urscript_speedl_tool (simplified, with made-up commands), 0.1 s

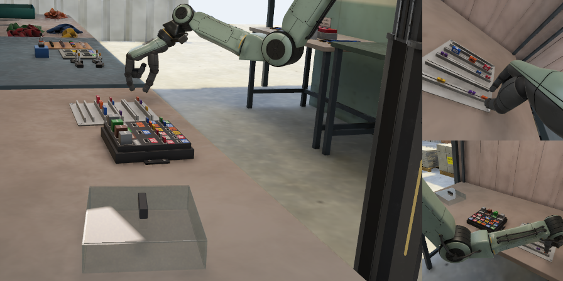R -209 355 1697, -9 100 -1, -98 -9 -15, 10, tips 20 36 149, 21 77 150, 8 52 89, -14 48 79. Base. Camera 1269, 2 29 96, 100 -6 0

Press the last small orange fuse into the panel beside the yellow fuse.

speedl(in_tool([0.000, 0.000, 0.000, 0.00, 0.00, 0.00]), a=5)
rq_move(233)
set_thumb([0.000, 0.000, 0.000])
set_index([0.000, 0.000, 0.000])
set_middle([0.000, 0.000, 0.000])
set_ring([0.000, 0.000, 0.000])
set_base([0.000, 0.000, 0.00])
